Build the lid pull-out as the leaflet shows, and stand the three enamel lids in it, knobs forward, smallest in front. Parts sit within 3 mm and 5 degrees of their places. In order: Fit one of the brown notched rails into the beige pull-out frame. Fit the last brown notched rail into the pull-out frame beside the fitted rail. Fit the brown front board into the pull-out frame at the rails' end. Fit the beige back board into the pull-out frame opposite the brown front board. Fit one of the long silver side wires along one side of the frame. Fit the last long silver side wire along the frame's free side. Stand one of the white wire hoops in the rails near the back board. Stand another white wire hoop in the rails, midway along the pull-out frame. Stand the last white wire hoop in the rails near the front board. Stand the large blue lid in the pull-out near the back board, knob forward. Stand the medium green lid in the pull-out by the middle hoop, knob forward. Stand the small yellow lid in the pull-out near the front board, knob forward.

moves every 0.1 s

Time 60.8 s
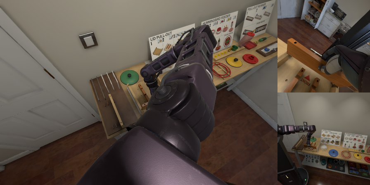C559 R534655331513599505546499411009t513529604i520550605m505550605r491536547l482535542e555562337 E444559

hold
hold
hold
hold
hold
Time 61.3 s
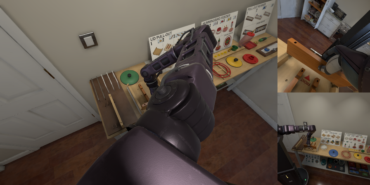C559 R534655331513599505546499411009t513529604i520550605m505550605r491536547l482535542e555562337 E444559

R501499497504501502500
R502500495508502505500
R503501494510501506500
R502501495509500505500
R500500496505500503500
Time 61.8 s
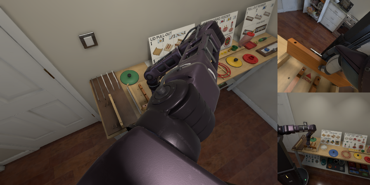C559 R535656330506598518544514412009t513529604i521550605m505550605r491536547l482535542e558558336 E444559

hold
hold
hold
hold
R499500499
R499501499
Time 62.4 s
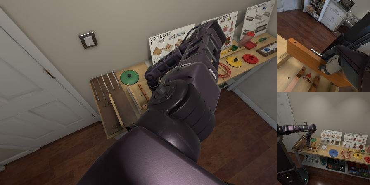C559 R535656330505598518544514411009t513529604i521550605m505550605r491536547l482535542e559558336 E444559

R499502499
R499503499
R499503499
R500501498
R501500497
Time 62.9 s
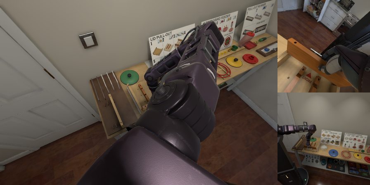C559 R535657329505598518544514411009t513529604i521550605m505550605r491536547l482535542e558559336 E444559

R501500496
R500500498498501499500
R498501501495500497500
R497502504494500496500
R496503504494500497500
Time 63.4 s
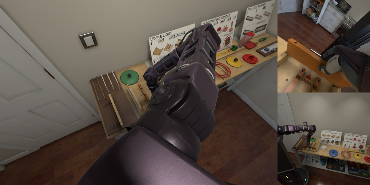C559 R535658330508599513545508411009t513529604i521550605m505550605r491536547l482535542e556561337 E444559

R497504504494500497500
R497504503494500497500
R498504502496500498500
R498504501498500499500
R499505500499500499500
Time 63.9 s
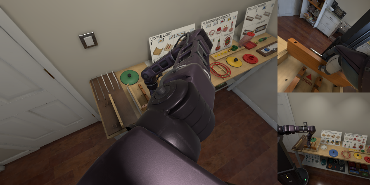C559 R534661331512599505544499410009t513529604i521550605m505550605r491536547l482535542e553566338 E444559

R499505499499500499500
R499505500
R499505500
R499505500499500500500
R499505499
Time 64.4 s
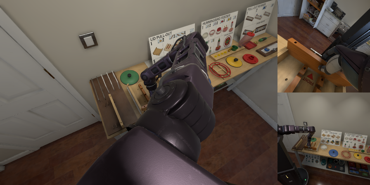C559 R534664331513599503544497410009t513529604i521550605m505550605r491536547l482535542e551568338 E444559

R499505499
R499505499
R499505499
R500505499
R500504499
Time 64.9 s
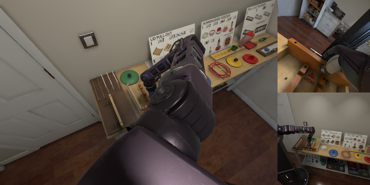C559 R534667331513599502544496410009t513529604i521550605m505550605r491536547l482535542e549571338 E444559

R500503499
R499501499
hold
hold
Rt502511497i499494498m500494498
Rt500502500i500499500m500499500
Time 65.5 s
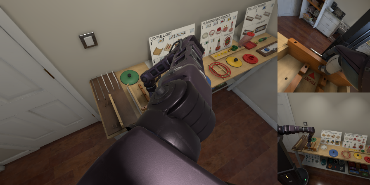C559 R534668331513599502544496410009t513528604i521550605m505550605r491536547l482535542e549571338 E444559

Rt500498500i500502500m500502500
Rt500497500i500504500m500504500
Rt500493500i500508500m500508500r500499501l500500501
Rt500493500m500507500
Rt500495500i499505500r500499504l500499503
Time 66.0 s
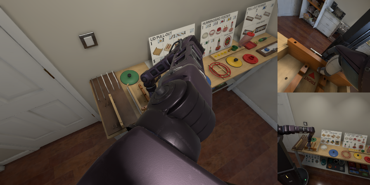C559 R534668331513599502544496410023t513521605i521557606m505558606r491535547l481535543e549571338 E444559

Rt500498500i499501500l501498505
Rr500499506l500499503
Rr500499504
Rr500499504l500500501
Rr500500502
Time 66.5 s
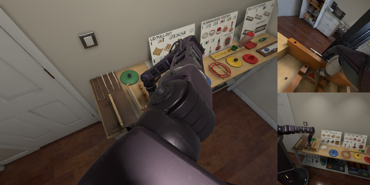C559 R534668331513599502544496410027t513519605i520559606m505559605r492534555l481534547e549571338 E444559

hold
Rl500500501
hold
R499499499t500501500i500499500m500499500l500500501
R496483499500501500500l501500501
R492464498500503500500
R481464496501512500500
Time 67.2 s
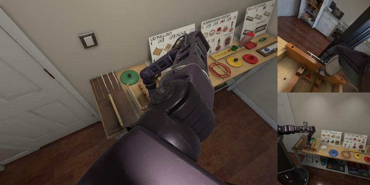C559 R532659331513599502541497409025t513520605i520558606m505558605r492534555l482534549e552567338 E444559

R469478493501521501500l500499501
R460490492500527502500
R456494492500529503500
R455495492500530503500
R456495491500529503500
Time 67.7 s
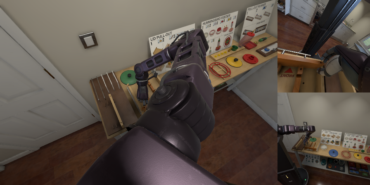C559 R511654327509600498495498400025t513520605i520558606m505558605r492534555l482533550e551566338 E444559

R456496491500529503500
R456497491501529502500e494502502
R456499491502529502500e494502502
R456501491502529502500e492504502
R456502491502529502500
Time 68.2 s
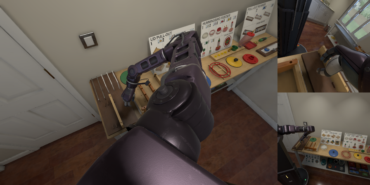C559 R489654323505600496446500416025t513520605i520558606m505558605r492534555l482533550e547568339 E444559

R456503491503529502500
R456503490503529502500
R456503490503529502500
R462502491502525502500
R471500493502518502500
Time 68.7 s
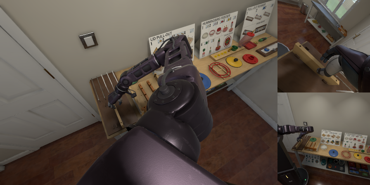C559 R468656319502600499414501449025t513520605i520558606m505558605r492534555l482533550e540572340 E444559

R483500495501511502500
hold
hold
hold
hold
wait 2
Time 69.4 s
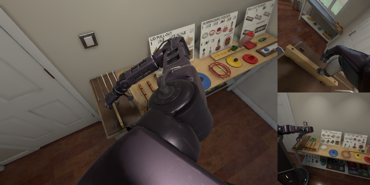C559 R465656318500600499411500455025t513520605i520558606m505558605r492534555l482533550e538574340 E444559

R500509498
R500519498
R500525498
R500525499501500500500
R500519499e491508499
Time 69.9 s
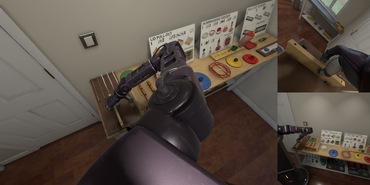C559 R466665318500600500411500455025t513520605i520558606m505558605r492534555l482533550e536579339 E444559

R499512499
R499506499
hold
hold
R500499499
